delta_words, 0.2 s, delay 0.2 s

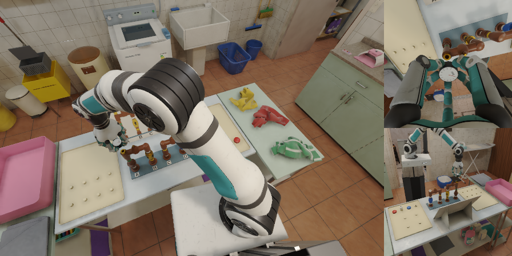R -338 658 373, 1 100 0, 69 0 -72, 35, tips 0 -25 147, 25 -7 146, 15 21 147, -15 21 146, -23 -7 146. Base. Camera 977, 0 82 57, 100 0 0

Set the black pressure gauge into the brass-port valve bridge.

R left 3 down 14 near 1 tipleft 1 close 15t500517492i478507488m487480488r514481488l520507489
